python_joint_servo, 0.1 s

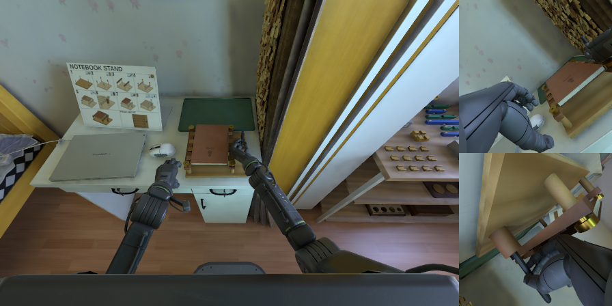R joints 12 3 -25 71 -43 5 -51, 612 -51 853, 99 -17 3, 17 96 -22, 7, tips 14 28 105, 21 49 106, 5 46 105, -9 36 47, -19 35 43. L joints -21 16 -13 129 -15 -47 28, 429 179 896, 43 0 -90, -90 0 -43, 52, tips 13 -7 105, 17 -72 105, 3 -72 105, -11 -72 102, -23 -74 92. Torso joints 794. Base. Head 0 54. Camera 125 0 1454, 58 0 -81, 0 -100 0
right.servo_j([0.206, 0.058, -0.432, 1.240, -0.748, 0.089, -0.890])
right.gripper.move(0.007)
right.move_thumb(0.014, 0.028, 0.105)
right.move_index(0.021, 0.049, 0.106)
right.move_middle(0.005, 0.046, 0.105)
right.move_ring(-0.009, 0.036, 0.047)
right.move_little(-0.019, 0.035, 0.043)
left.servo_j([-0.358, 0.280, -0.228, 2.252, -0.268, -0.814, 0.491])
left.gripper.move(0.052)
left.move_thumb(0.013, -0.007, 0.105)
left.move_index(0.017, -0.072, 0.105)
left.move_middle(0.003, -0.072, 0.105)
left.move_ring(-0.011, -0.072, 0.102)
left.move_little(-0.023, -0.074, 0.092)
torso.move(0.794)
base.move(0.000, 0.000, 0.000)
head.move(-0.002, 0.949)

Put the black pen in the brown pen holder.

right.gripper.move(0.009)
right.move_thumb(0.014, 0.028, 0.104)
right.move_index(0.021, 0.051, 0.106)
right.move_middle(0.005, 0.048, 0.105)
right.move_ring(-0.009, 0.036, 0.046)
right.move_little(-0.018, 0.035, 0.043)
left.move_middle(0.003, -0.071, 0.105)
head.move(-0.004, 0.949)
